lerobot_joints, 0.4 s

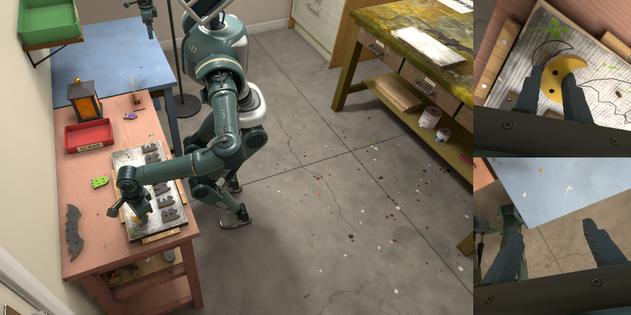R joints 19 127 -17 128 -58 74 -158, 285 -389 228, 0 0 -100, -1 -100 0, 70. L joints 84 88 -97 94 -91 77 -144, 373 529 54, 1 0 -100, 50 -86 0, 24. Torso joints 319. Base. Camera 190 1178 1027, -14 -65 -74, -98 20 1
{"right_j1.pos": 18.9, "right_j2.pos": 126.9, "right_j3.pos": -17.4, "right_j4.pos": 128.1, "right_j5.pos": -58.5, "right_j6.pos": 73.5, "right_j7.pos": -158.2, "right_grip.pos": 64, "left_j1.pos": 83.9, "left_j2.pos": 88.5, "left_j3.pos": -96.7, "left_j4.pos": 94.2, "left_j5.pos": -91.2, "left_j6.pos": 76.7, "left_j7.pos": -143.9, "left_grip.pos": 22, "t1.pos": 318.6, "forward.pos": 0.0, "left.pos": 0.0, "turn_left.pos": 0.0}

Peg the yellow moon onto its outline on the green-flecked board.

{"right_j1.pos": 18.9, "right_j2.pos": 126.9, "right_j3.pos": -17.4, "right_j4.pos": 128.1, "right_j5.pos": -58.5, "right_j6.pos": 73.5, "right_j7.pos": -158.2, "right_grip.pos": 64, "left_j1.pos": 83.3, "left_j2.pos": 88.8, "left_j3.pos": -96.6, "left_j4.pos": 91.9, "left_j5.pos": -91.1, "left_j6.pos": 75.9, "left_j7.pos": -150.8, "left_grip.pos": 0, "t1.pos": 318.6, "forward.pos": 0.0, "left.pos": -0.1, "turn_left.pos": 0.0}
